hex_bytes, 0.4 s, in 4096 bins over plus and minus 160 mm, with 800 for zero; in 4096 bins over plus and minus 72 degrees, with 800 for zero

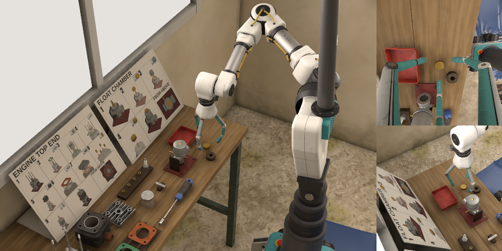R 55 1507 1644, 0 100 0, 53 0 -85, 79, tips 0 -46 200, 40 23 199, -40 23 199. Camera 1544, -1 65 76, 100 1 0

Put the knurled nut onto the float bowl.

8008178EC800800800B968008DE7FF7417988008C078F801
